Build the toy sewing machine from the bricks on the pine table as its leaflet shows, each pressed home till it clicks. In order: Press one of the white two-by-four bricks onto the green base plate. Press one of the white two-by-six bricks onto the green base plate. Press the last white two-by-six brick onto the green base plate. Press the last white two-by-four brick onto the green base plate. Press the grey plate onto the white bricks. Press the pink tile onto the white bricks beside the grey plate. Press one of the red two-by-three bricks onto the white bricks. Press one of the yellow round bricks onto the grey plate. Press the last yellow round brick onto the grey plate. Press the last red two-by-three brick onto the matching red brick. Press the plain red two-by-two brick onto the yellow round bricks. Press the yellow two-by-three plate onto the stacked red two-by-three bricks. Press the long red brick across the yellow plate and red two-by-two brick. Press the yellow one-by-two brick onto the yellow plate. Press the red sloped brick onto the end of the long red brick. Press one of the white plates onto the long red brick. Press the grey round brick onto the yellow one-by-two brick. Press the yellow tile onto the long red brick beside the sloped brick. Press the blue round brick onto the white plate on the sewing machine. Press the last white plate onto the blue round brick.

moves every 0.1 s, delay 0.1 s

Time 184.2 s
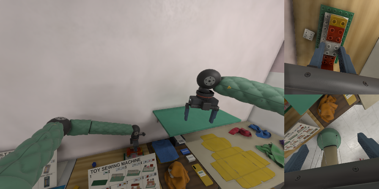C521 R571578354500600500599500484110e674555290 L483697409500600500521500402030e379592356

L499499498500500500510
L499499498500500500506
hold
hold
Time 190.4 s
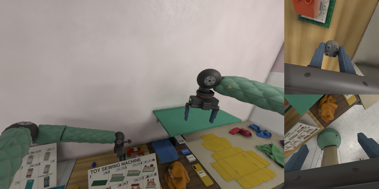C521 R571577353500600500599500484110e675554289 L457694388500600500524500403029e351586337

L544466524
L545466525501501500500e541493530
L546465526e542491529
L544468525500501500500e543493527
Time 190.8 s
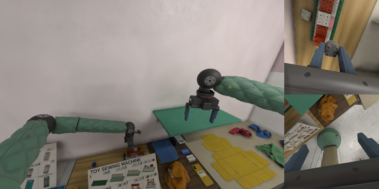C521 R571577353500600500599500484110e675554289 L476680400500600500523500403029e365583349

L539480522e541499523
L533494518500501500500e538504519
L523509512e532510514
L513518507501501499500
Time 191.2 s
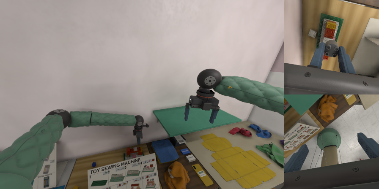C521 R571577353500600500599500484110e674554289 L492673409499600499522500402029e380581358

L505525503
L501525501
L499521499
L499518499
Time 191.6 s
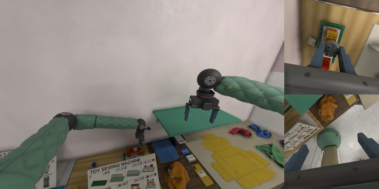C521 R571577353500600500599500484110e674554289 L494684411500600500521500402029e385586359

L499509499
L499502499
hold
hold
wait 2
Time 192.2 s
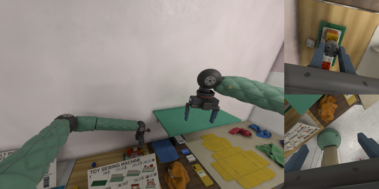C521 R571577353500600500599500484110e674554289 L494688411500600500521500402029e386589359

L498499498
hold
L498499499
hold
hold
